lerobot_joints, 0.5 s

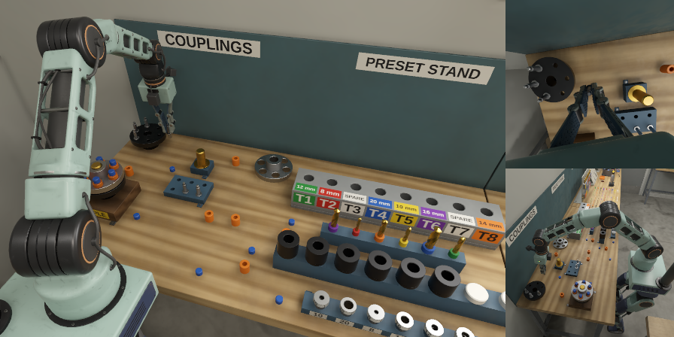R joints -19 46 -9 74 7 53 3, 652 146 120, 13 1 -99, 11 -99 0, 11. Torso joints 405. Base. Camera -225 -414 797, 72 21 -66, 28 -96 -1
{"j1.pos": -19.2, "j2.pos": 46.5, "j3.pos": -9.3, "j4.pos": 74.1, "j5.pos": 7.2, "j6.pos": 52.6, "j7.pos": 2.9, "grip.pos": 8, "t1.pos": 405.3, "forward.pos": 0.0, "left.pos": 0.0, "turn_left.pos": 0.0}

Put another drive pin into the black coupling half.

{"j1.pos": -22.0, "j2.pos": 61.8, "j3.pos": -9.0, "j4.pos": 45.7, "j5.pos": 7.1, "j6.pos": 65.2, "j7.pos": 9.4, "grip.pos": 0, "t1.pos": 405.3, "forward.pos": -0.2, "left.pos": -0.2, "turn_left.pos": 0.0}
